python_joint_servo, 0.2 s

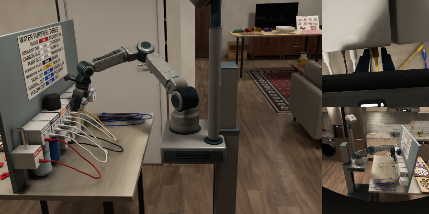R joints 53 57 84 100 -73 66 47, 636 -27 200, 33 0 -95, -1 -100 0, 24. Torso joints 556. Base. Camera 22 1564 768, 10 -94 -33, -100 -9 -4
arm.servo_j([0.928, 1.003, 1.462, 1.750, -1.269, 1.147, 0.822])
arm.gripper.move(0.024)
torso.move(0.556)
base.move(0.000, 0.000, 0.000)

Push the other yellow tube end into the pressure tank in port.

arm.servo_j([0.997, 0.956, 1.512, 1.775, -1.221, 1.166, 0.813])
